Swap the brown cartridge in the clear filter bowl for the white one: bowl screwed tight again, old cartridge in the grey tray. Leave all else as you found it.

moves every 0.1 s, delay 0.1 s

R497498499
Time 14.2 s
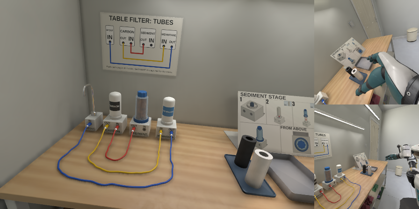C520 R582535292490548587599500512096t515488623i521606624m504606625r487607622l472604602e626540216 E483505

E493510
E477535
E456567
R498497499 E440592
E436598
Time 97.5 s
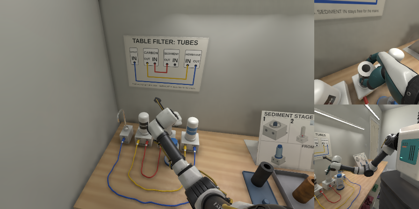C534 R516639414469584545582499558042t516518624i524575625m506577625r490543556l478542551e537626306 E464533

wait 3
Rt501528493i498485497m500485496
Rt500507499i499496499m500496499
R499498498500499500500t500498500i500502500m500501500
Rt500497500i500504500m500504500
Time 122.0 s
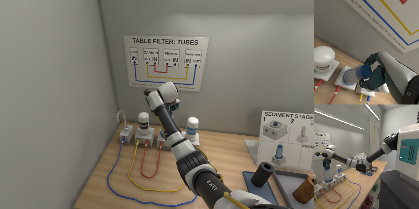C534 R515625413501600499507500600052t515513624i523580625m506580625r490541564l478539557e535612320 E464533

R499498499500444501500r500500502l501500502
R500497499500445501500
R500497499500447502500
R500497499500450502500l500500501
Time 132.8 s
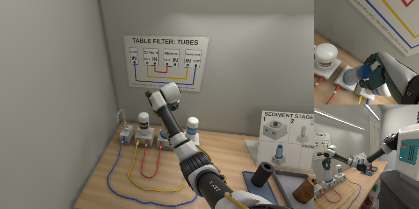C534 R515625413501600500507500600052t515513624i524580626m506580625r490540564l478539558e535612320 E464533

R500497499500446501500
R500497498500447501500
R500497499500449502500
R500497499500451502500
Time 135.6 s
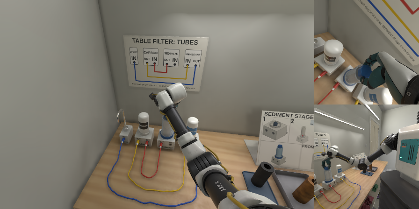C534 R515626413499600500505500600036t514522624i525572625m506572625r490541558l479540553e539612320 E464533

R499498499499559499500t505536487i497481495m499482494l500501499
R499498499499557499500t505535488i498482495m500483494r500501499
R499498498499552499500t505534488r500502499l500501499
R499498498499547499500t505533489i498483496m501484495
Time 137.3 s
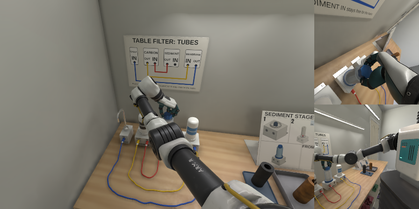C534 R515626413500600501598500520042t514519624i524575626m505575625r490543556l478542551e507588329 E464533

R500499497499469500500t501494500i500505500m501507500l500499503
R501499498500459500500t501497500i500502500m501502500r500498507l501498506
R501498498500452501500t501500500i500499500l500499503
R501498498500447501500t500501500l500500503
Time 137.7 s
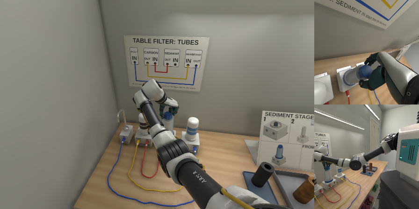C534 R516626413500600500573500568053t515513624i524581626m506581625r490540562l478540556e517606323 E464533

R500497498500445500500r500500502l500500502
R500498499500445500500r500500502
R499498499500445501500
R499498499500444501500r500500502l501500501
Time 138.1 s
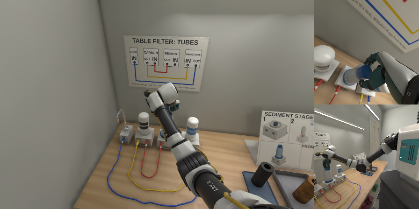C534 R515626413501600500516500599052t515513624i524580626m506580625r490540564l478540558e530612320 E464533

R499497498500444501500
R500497498500445501500
R500497499500447501500l500499501
R500497500500450502500
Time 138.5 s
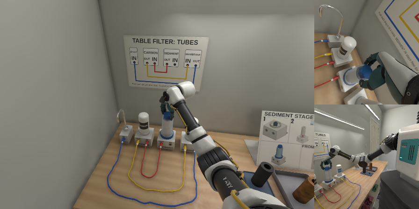C534 R515626413502600500436501577052t515513624i524580626m506580625r490540566l479539559e548606323 E464533

R500497499499452502500
R500497499499456501500
R499497499500462501500
R498497498501472501500
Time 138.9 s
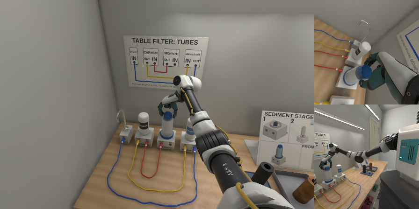C534 R515626413500600499406501533052t515513624i524580626m506580625r490540566l479539560e545596329 E464533

R499497497501485500500
hold
hold
R501498497500500500500
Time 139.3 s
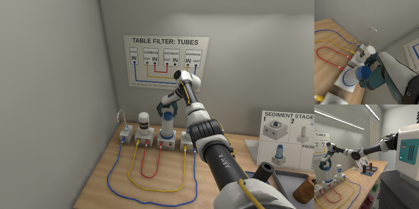C534 R515626413500600500401500514052t515513624i524580626m506580625r490540566l479539560e539588334 E464533

hold
hold
Rt500505500i500495500m500495500
hold
R500498498500501500500t500505500i500495500m500495500
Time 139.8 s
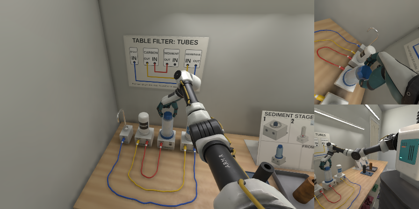C534 R515626413500600500401500514050t515514624i524579626m506579625r490540566l479539560e539587334 E464533

R500498498500503500500t500504500i500494500m500495500
R500498498500512500500t500499500i500494500m500495500
R500498498500523500500i500494500m500495500
R500498497500535500500t501507499i500496499m500497499
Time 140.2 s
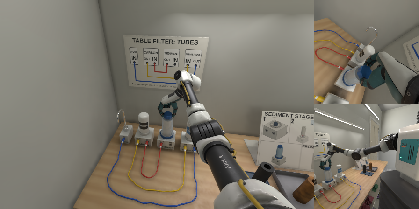C534 R515626413500600500402500520040t515517624i524572626m506573625r490540566l479539560e541590333 E464533

R500498497500543500500t503526494i498489497m499490496r500500498l500501498
R500499497500548500500t505542486i497482494m499483493r500500497l501500497
R499499497500551500500t506544483i497477493m499480492
R499498498500553500500t506543483i497475492m500478492r500500497l501501497
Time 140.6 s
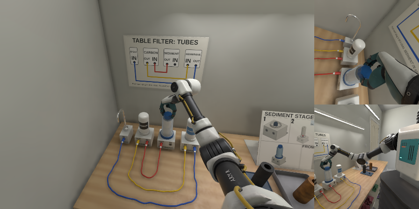C534 R515626413500600500433500574036t514521624i524572625m506572625r490540564l479539557e549606323 E464533

R498498498500554500500r500500497l501500497
R498498498500548500500
R498498498500541500500m499478491r499500497l500500498
R499498498500531499500
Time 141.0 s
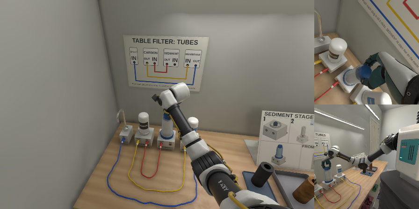C534 R515626413499600500489500599036t513521624i524571625m506572625r491540561l480539555e540612320 E464533

R499498498500525499500r500501497l500501498
R499498498499522499500
R499498498499521500500
R499498498500521500500t507543482r499501498l500501499
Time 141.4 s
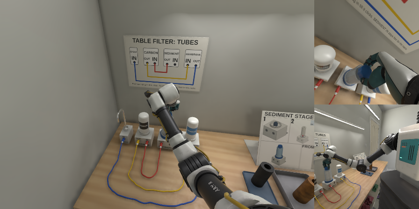C534 R515626413500600500530500595035t514521624i524571626m506571625r491541558l479540552e529612320 E464533

R499498498500521500500
R498498498500521499500
R498498498499521499500
R498498499500521500500r500502499l500501499
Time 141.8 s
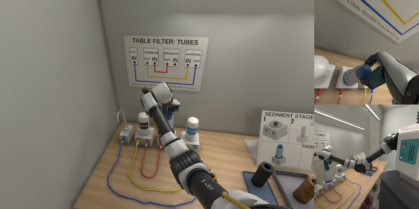C534 R515626413500600500556500583035t514521624i524572626m506571625r490542556l479541551e521609321 E464533

R499498498500521500500
R499498498500521500500
R499498498499521500500
R499498498499521500500
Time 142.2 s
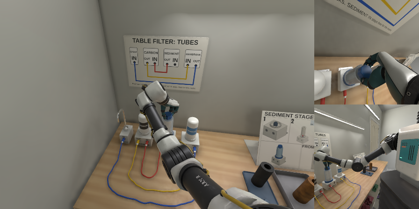C534 R515626413500600500577500563035t512521624i524571626m506572625r490543556l478542551e515604324 E464533

R499498498500521500500
R499498498500521500500t511543482
R499498497500521500500
R499498497500517500500
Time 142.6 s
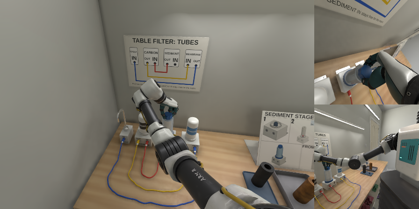C534 R515626413500600500590500543035t510521624i524571626m506572625r490543556l478542550e511598326 E464533

R499498497500513500500
R499498497499509500500t514543482
R499498497499508500500
R500498497500508500500
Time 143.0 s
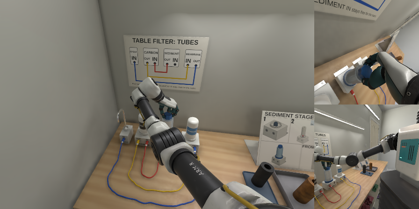C534 R515626413500600500597500525035t509522624i525571626m507572625r490543556l478542550e508590328 E464533

R500498497500508500500t517543482m499476490
R500498497500498500500
Rt520543481m498476490
hold
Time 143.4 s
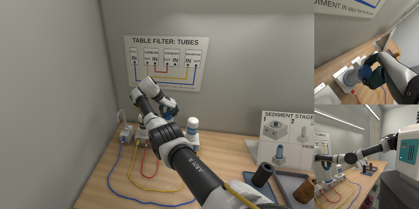C534 R516626413501600500597499523035t509521624i525570625m508572625r490543556l478542550e508591328 E464533

hold
hold
R500498498500501500500t511524494i497487497m499488496
Rt500499500i500499500m500499500
Rt500498500i500502500m500502500
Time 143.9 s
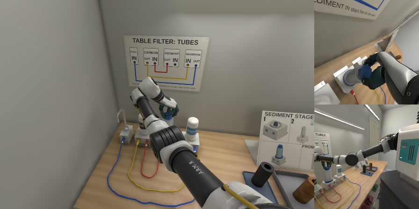C534 R515626413500600500597500525035t509521624i525571626m506572625r490543556l478542550e508591329 E464533

Rt500496500i500504500m500504500
R499498497t503490500i500510500m500510500r500499502l500499501
R499497498500500500500t506478500i500523499m500522500r500496504l501497503
R500493498500498500500t505481500i499521499m500518499r500499505l500498504
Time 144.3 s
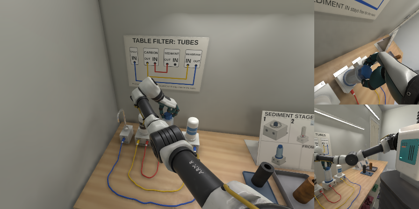C534 R515626413500600500597500524045t509516624i525575626m506577626r490543556l478542551e508590329 E464533

R500489498500496500500t503489500i499513499m500511499r500499503l501498506
R501481498500492500500t502498500i499503500r500500506
R500473497500488499500l501500504
R501466492501483497500r500499505l500500502
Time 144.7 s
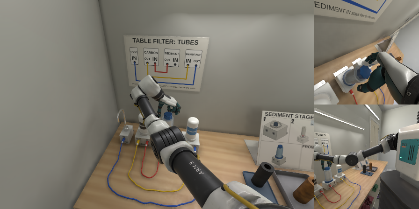C534 R515623413500600500596500529081t514499624i524595625m506595625r490541561l479539557e509591328 E464533

R500465484503480494500r500500502l500500502
R501475472506482490500
R501486463508485487500
R502495455510487484500
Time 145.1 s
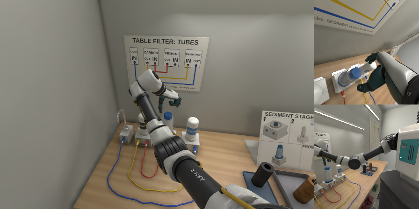C534 R516611408507600505585491551081t515499624i524595625m506595625r490540566l478539559e512601324 E464533

R502497450512487483500
R502499450513488484500
R503498456512489486500
R502499466510492489500
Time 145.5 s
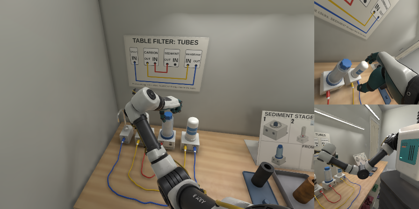C534 R518609391526594523570465562081t515499624i524595625m506595625r490540566l478539559e515622308 E464533

R501499476507494492500
R500500485504497495500
R500499492502498498500
hold
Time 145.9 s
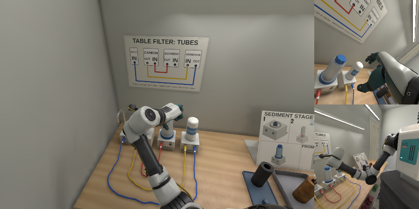C534 R519609382534587536559450563081t515499624i524595625m506595625r490540566l478539559e517631295 E464533

R500499499500500500500
hold
hold
hold
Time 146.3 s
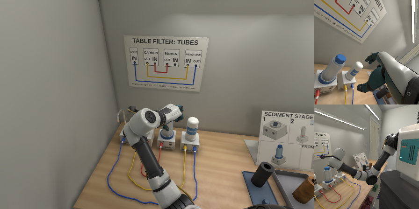C534 R519609381534587537559450563081t515499624i524595625m506595625r490540566l478539559e518631294 E464533

hold
hold
hold
hold
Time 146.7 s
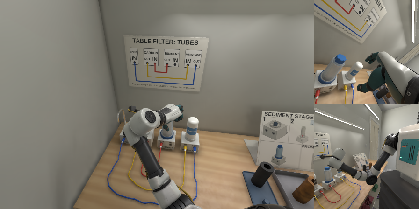C534 R519609381534587536559450563081t515499624i524595625m506595625r490540566l478539559e518631294 E464533

hold
hold
hold
hold
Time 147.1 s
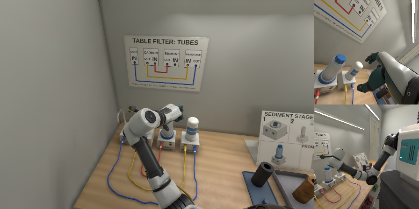C534 R519609381534587536559450563081t515499624i524595625m506595625r490540566l478539559e518631294 E464533

done
